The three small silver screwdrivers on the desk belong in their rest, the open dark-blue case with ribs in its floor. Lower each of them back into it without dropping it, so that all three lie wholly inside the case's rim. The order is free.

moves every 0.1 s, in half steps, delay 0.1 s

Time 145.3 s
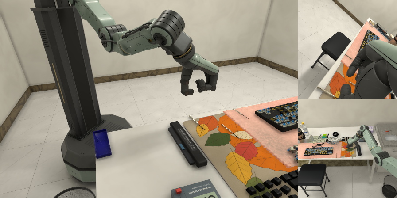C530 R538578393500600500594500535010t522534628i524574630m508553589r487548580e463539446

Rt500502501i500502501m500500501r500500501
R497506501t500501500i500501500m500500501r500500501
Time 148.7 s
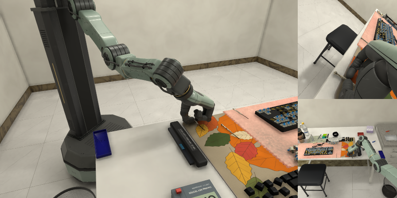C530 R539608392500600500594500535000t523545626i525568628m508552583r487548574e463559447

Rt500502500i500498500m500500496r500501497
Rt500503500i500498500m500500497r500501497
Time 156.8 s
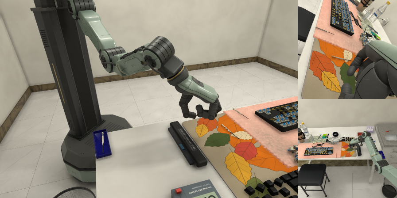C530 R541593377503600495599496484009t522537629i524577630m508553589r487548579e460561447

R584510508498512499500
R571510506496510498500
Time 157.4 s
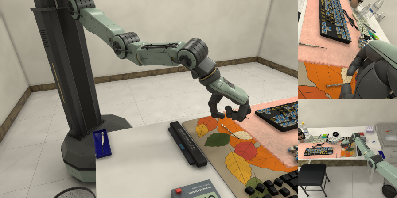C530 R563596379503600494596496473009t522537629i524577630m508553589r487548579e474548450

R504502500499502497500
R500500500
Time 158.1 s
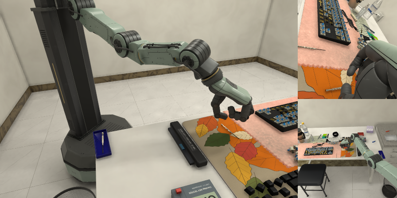C530 R565597378504600493596494471009t522537629i524577630m508553589r487548579e475546450

R497536496503510504500
R498536495501510503500
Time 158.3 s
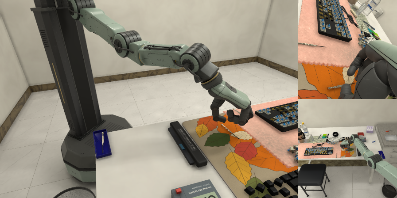C530 R564601378502600494595496468011t522535629i523577630m508553589r487548579e475546450

R498530499499506502500
R497526501
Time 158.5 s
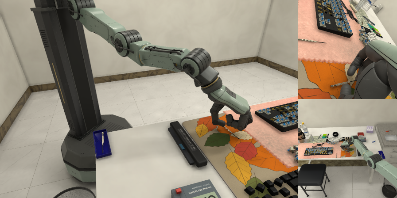C530 R564605378501600495593497465011t522535629i523578630m508553589r487548579e476545450

R500518500
R501510498500502500500
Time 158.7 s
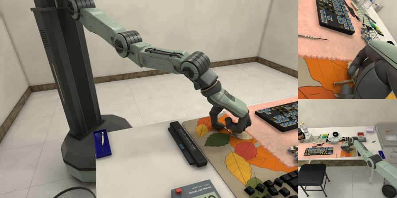C530 R564607378501600494593497464011t522535629i523578630m508553589r487548579e476546451

hold
R500504500
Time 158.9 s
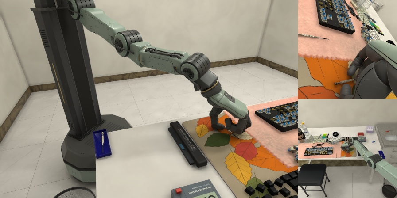C530 R564608378501600494593497464011t522535629i523577630m508553589r487548579e476545451

hold
hold
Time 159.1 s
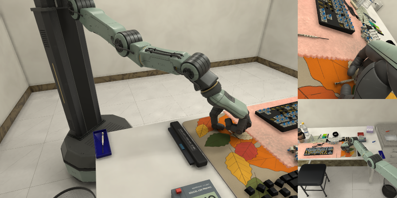C530 R564608378501600494593497464011t522535629i523577630m508553589r487548579e476545451

Ri500501501
hold
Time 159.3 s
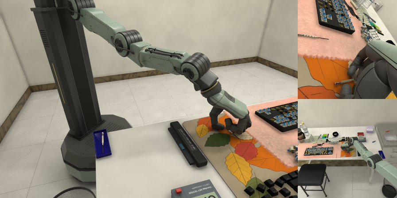C530 R564608378501600494593497464011t522535629i523577630m508553589r487548579e476545451

Rt500502500i500499501
Rt500505500i500496500
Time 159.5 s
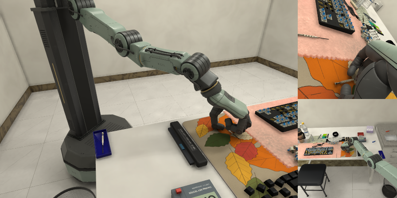C530 R564608378501600494593497464011t522535629i524577630m508553589r487548579e476545451

Ri500495500
Ri501495500
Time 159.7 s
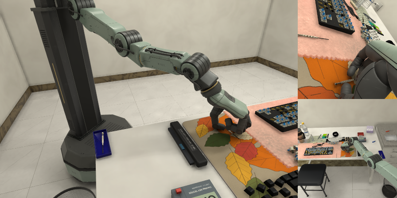C530 R564608378501600494593497463007t522538629i524576630m508553589r487548579e476546451

Ri500495500
Rt500501500i500495500
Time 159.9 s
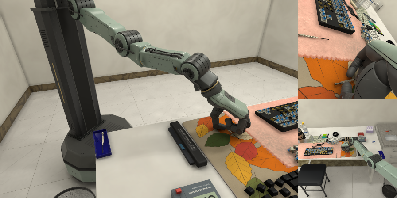C530 R564608378501600494593497463004t522540629i524573630m508553589r487548579e476545451

Rt500501500i500495500
Rt500503500i500496500
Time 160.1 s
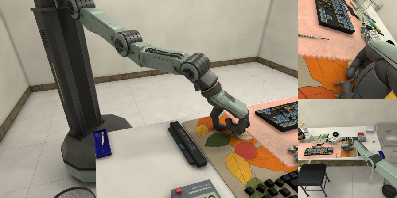C530 R564608378501600494593497463002t522540629i524570630m508553589r487548579e476546451

Rt500504500i500496501
Rt500504500i500496501
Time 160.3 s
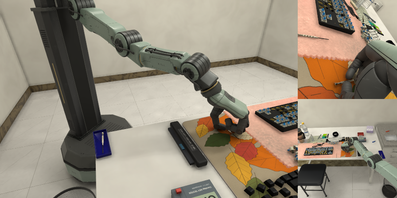C530 R564608378501600494593497463000t522541629i525568630m508553589r487548579e476546451

Rt500504500i500495500
R497506501t500504500
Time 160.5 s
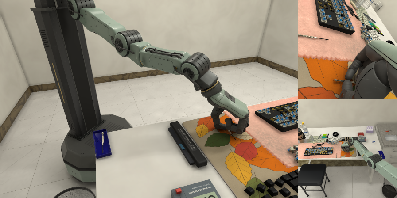C530 R564607378501600494593497463000t522544629i525566631m508553589r487548579e476545451

Rt500504500i500497500
Rt500500499i500499499
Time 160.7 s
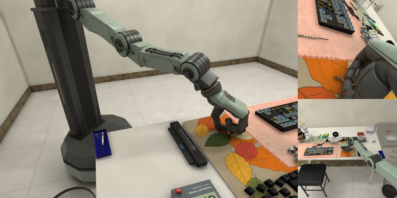C530 R564607378501600494593497463000t522546629i525564631m508553589r487548579e476545451

Rt501502498i501497498m500500499r500500499
Rt501504497i501494497m500500496r500500496
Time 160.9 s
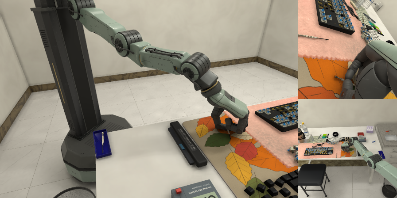C530 R564607378501600494593497464000t522546629i525565631m508553589r487548579e476546451

hold
R499496502m500500496r500500496
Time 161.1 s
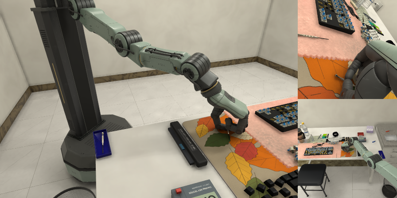C530 R564608378501600494593497463000t522546628i525564630m508553587r487549577e476546451

R497488501m500500496r500500497
R500480500t500505497m500500496r500500497
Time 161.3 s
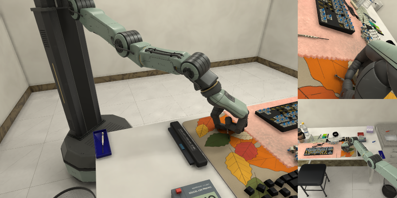C530 R564607378501600494593497464000t522545629i525563630m508553585r487549575e476546451

R500476500m500500496r500501497
R500470500
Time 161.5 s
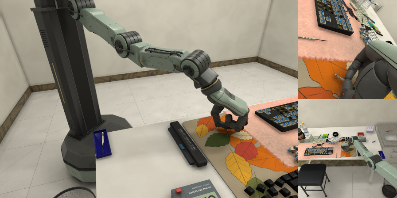C530 R564605378501600494593497464000t523545628i525563630m508553582r487549573e476547451

R500470500m500500496r500501497
R500482500
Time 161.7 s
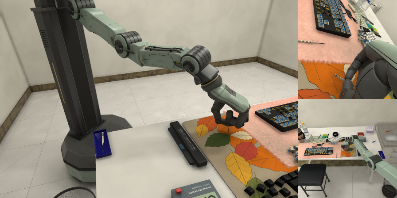C530 R564601378501600494593497463000t522545628i525563630m508553580r487550571e476547451

R500494500m500500497r500501497
Rm500501498
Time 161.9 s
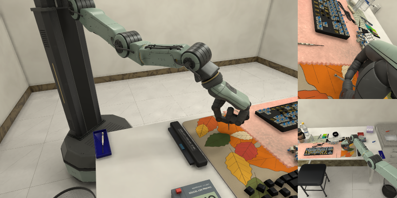C530 R564600378501600494593497464000t522545628i525563630m508553578r487550569e476546451

hold
R498496499500498500500r500501499
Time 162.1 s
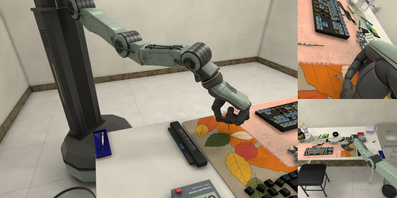C530 R564600378501600494593497464000t522545628i525563630m508554576r487551568e476546451

R487484500500496500500
R471472499500494500500
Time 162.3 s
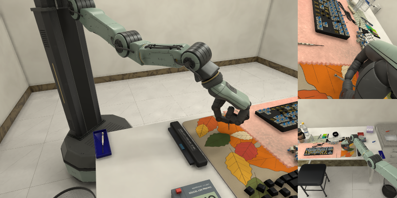C530 R564599378501600494593497465000t522545628i525563630m508554576r486551567e476546451

R454470496499490502500
R439472495499488502500
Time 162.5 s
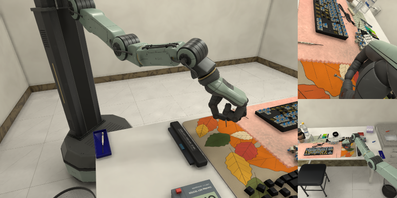C530 R560596377501600494594497467000t522545628i525563630m508554576r486551567e474549451

R422480493500486500500
R411488494500484500500
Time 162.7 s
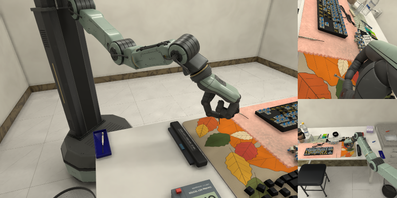C530 R552593377501600493596497472000t522545628i525563630m508554576r486551567e470554450

R403494492501484503500
R398498492501484503500
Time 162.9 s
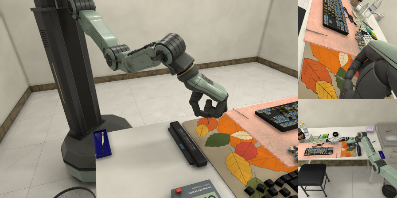C530 R542591376502600492597497478000t522545628i525563630m508554576r486551567e464560449

R396500491501484503500
R396502491501482503500
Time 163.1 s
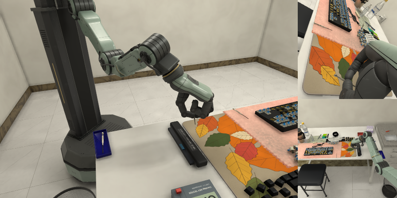C530 R531591375501600492599497484000t522545628i525563630m508554576r486551567e458564448

R396502491501482503500
R396502491501482503500
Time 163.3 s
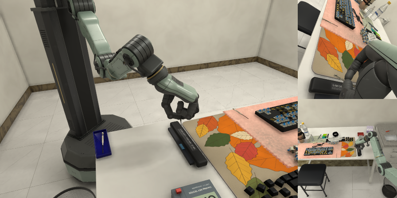C530 R519591374502600491600498490000t522545628i525563630m508554576r486551567e452568447

R396502491501484503500
R398500492499484502500
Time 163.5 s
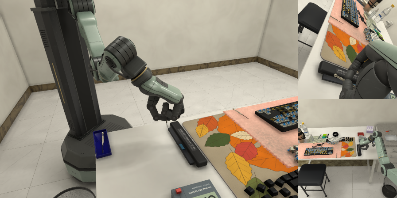C530 R508591373502600491600498497000t522545628i525563630m508554576r486551567e446570445

R398502492500482500500
R396502491502482501500
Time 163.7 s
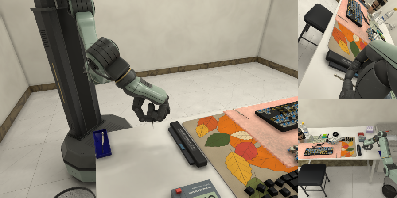C530 R497591372502599490600498503000t522545628i525563630m508554576r486551567e440572444

R396502491501482503500
R398502492501484503500
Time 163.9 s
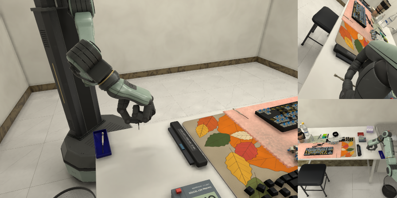C530 R485592371503599490599498510000t522545628i525563630m508554576r486551567e434572443

R403504492499484502500
R412508492499486502500
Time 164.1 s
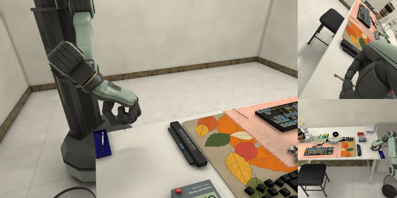C530 R474592370503599490599499516000t522545628i525563630m508554576r486551567e429573441

R424512494498488499500
R437512496497488496500
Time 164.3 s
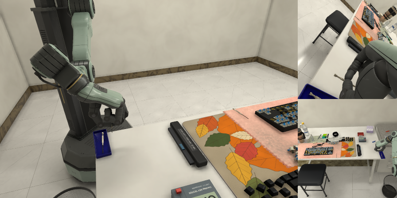C530 R465593369504599489598499521000t522545628i525563630m508554576r486551567e424573440

R447514497496492495500
R461512497496494495500
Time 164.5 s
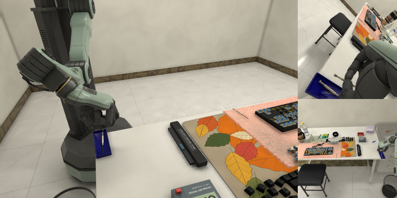C530 R458594368506599488597497525000t522545628i525563630m508554576r486551567e420573440

R479508498
hold
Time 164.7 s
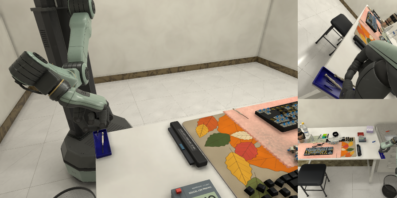C530 R454596368508599486596496527000t522545628i525563630m508554576r486551567e417574441

hold
hold
